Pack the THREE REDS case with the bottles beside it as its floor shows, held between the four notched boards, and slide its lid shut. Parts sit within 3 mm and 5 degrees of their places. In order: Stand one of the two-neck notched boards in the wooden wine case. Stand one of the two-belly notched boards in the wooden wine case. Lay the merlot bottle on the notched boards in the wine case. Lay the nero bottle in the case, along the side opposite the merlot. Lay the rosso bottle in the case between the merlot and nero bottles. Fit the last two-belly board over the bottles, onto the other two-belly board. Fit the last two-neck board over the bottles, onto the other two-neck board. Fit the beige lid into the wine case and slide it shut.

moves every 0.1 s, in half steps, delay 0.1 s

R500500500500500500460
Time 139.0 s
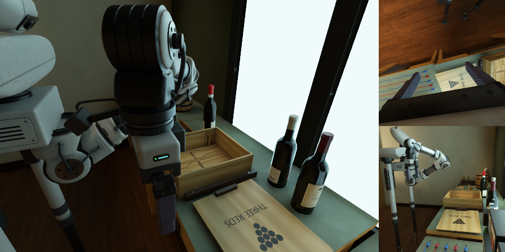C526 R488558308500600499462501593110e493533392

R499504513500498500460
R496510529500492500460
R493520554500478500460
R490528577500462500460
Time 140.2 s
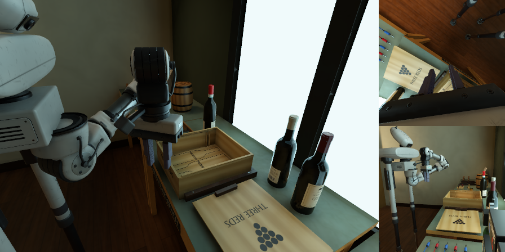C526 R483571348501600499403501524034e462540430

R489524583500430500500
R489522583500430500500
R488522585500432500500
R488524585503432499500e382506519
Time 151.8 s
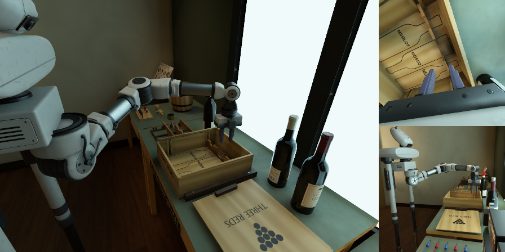C526 R542608441500600500598500518034e453550438

R451486566498570499500
R451488566498570499500
R450492567498570499500
R450496567498570499500
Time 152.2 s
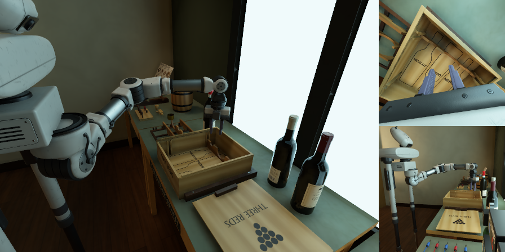C526 R532605455500600499595500469034e443551441

R450500567498572499500
R451502566498572499500
R450506567501570498500
R450508567501570498500
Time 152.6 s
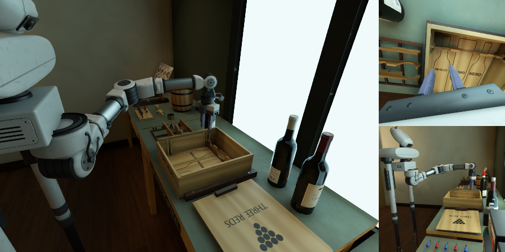C526 R521605469500600498568499427034e436554443

R450510567499570497500
R453514566499570497500
R450518567501570498500
R451522566501572498500
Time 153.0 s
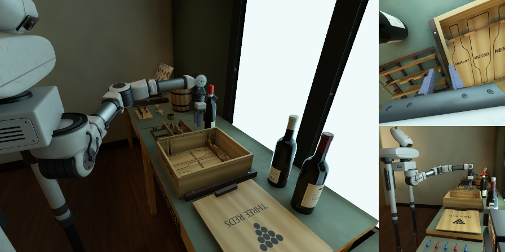C526 R511608483500600498525498403034e430557445

R450522567501572498500
R451524566501570498500
R452528564503570499500
R452530562503570499500
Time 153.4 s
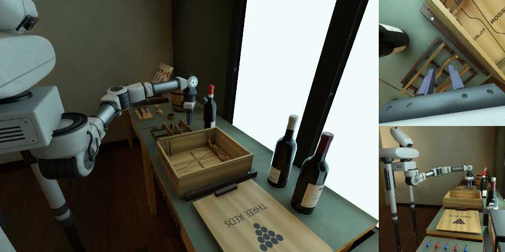C526 R502612495500600498482498402034e426561446

R452530562501572498500
R452532562501572498500
R455532561503570499500
R458530554503564499500
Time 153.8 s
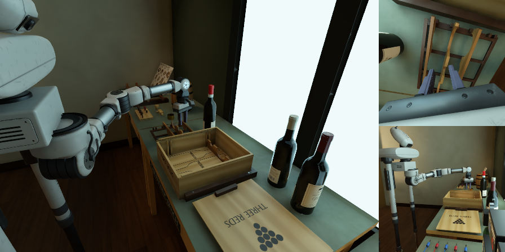C526 R491618507500600499436500423034e425565446

R464528545503556499500
R474524534502542501500
R484520521502528501500
R493512510
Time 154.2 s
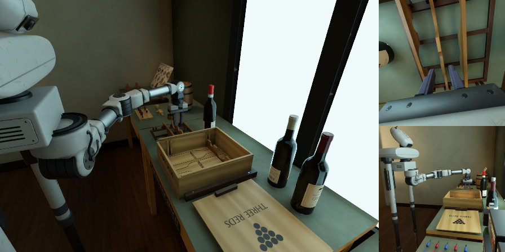C526 R483625518500600500410500456034e427568447

hold
hold
hold
hold
R500516500
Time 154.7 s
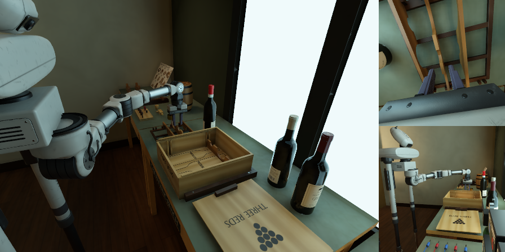C526 R483626518500600501409500458034e427569447

R498532499
R497538501
R497532501502500501500
R498520499
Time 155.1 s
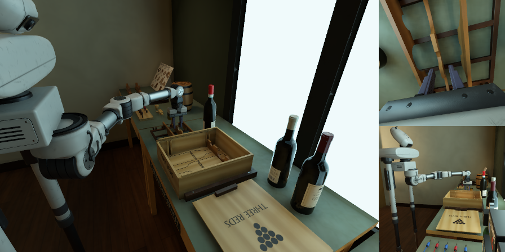C526 R483631519500600501409500458034e427572447

R500508500
hold
hold
R500500500500500500466
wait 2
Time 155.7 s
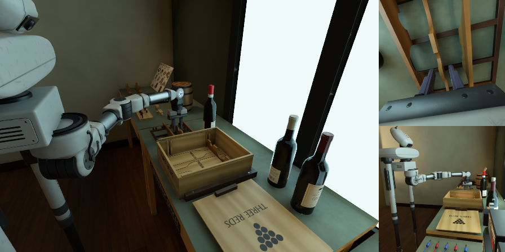C526 R483633518500600501409500458034e426573447

hold
hold
hold
R500496500
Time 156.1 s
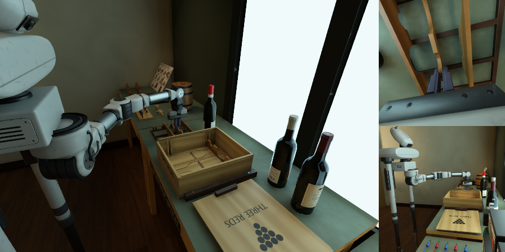C526 R483633518500600501409500458007e426573447

R500482500
R498462499498500499500
R495438498493500497500
R490424493487500494500
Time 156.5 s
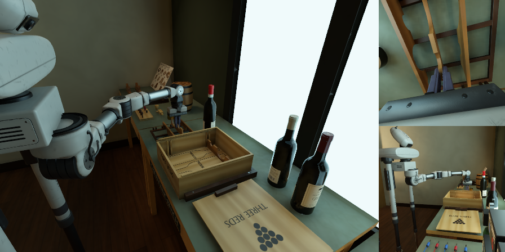C526 R482628518500600501409500458007e426571447

R486412474480500491500
R484412447474500488500
R489424423480500491500
R495444404
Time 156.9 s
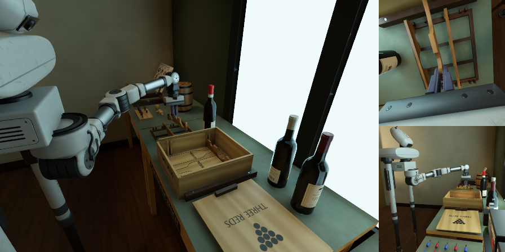C526 R480611511507599487409501458007e424564446

R502460393499500502500
R508470390503500503500
R513478388506500505500
R513484388509500504500
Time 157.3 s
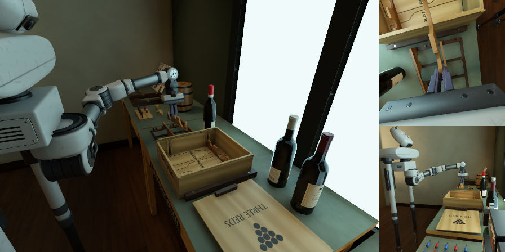C526 R481603490506599487409500458007e407560445

R513488388511500505500
R513492388509500504500
R516496387509500504500
R514500386509500504500
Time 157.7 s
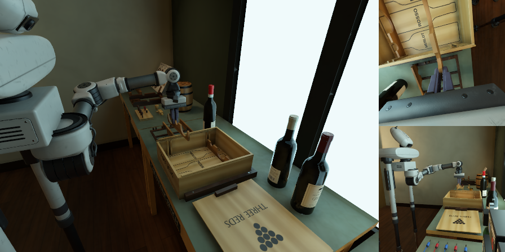C526 R483600467503600495409501458007e397556442

R514502386506500505500
R513506389505500502500
R511512398504500502500e508496501
R507516411
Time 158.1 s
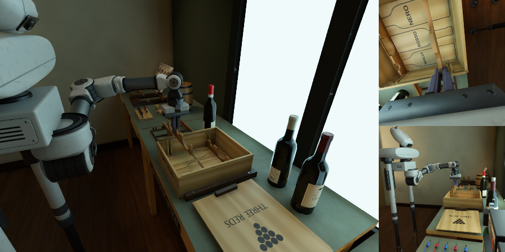C526 R486601444501600501409501458007e396552441

R505518434
R503520460
R502514481
hold
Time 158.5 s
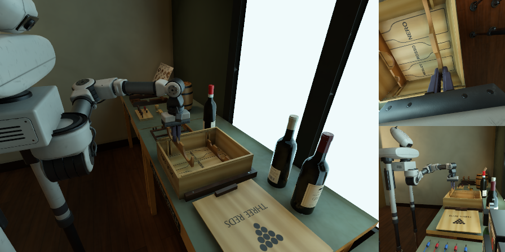C526 R487604432500600501409501458007e397552441

hold
hold
R500512500
R502526501
R502536501
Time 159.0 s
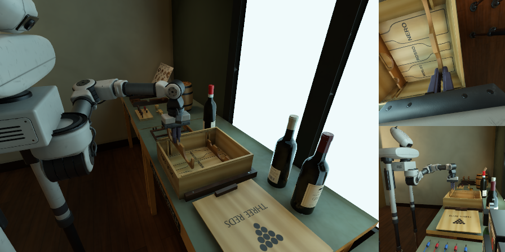C526 R487606432500600501409501458007e398553442

R500538500
R498542499
R500548500
R500560500
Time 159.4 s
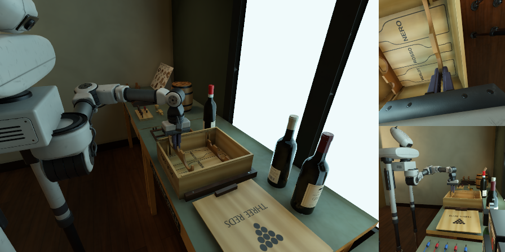C526 R487613432500600501409501458007e397557442

R500570500
R500568500
R500558500
R500544500
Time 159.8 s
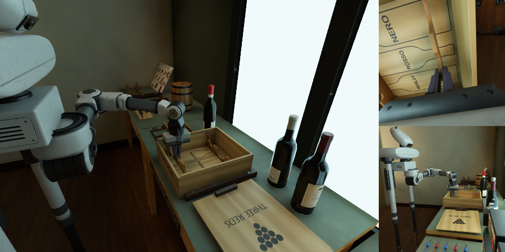C526 R488628432500600501409501458007e398563444

R500530500
R500514500
hold
hold
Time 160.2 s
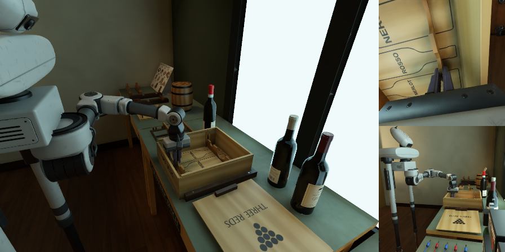C526 R488633432500600501409501458007e398566444

R500502500500500500540
R500502500500500500540
R500502500500500500540
R500502500500500500540
R500502500500500500540
R500500500500500500540
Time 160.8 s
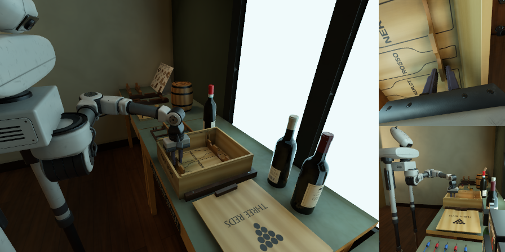C526 R488634432500600501409501458021e398566444

R500498500500500500531
hold
hold
hold
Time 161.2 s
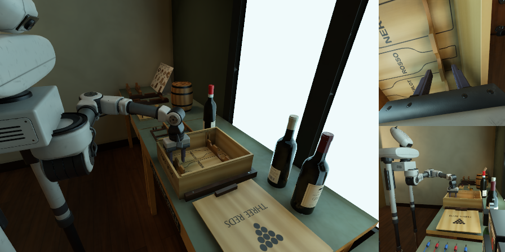C526 R488633432501600501409501458055e398566444

hold
hold
R500492500
R500476500
R500454500
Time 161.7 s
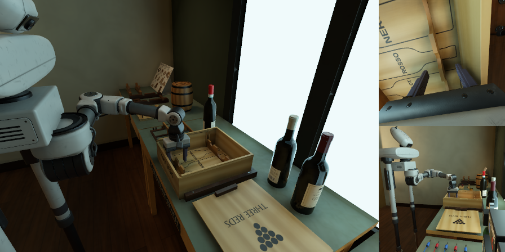C526 R488633432501600501409501458066e398566444

R500436500
R503418499500498500500
R510406493503494499500
R529414480507482494500
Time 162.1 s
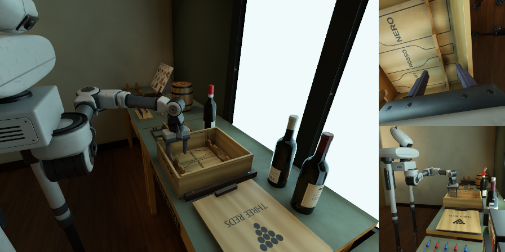C526 R488620432501600501409501458066e398560443

R559436461514466489500
R581458447519454482500
R591472440521448477500
R592480441520448474500e596464497
